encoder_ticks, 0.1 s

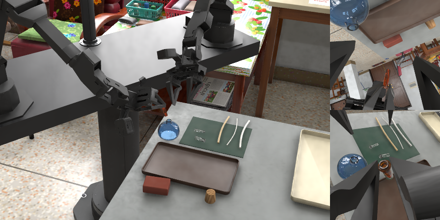R joints 27 25 103 80 45 30, 456 -111 158, 12 84 -53, 83 21 51, 13. L joints 54 31 92 154 -8 167, 429 -16 130, 50 -58 -65, 85 16 51, 66. Camera 1328 -737 860, -67 49 -55, 58 81 2
2353,2327,3218,2953,2562,2386,13,2663,2399,3098,3798,1954,3949,66

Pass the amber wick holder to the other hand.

2355,2325,3236,2965,2557,2442,3,2669,2330,3199,3779,1955,3968,66
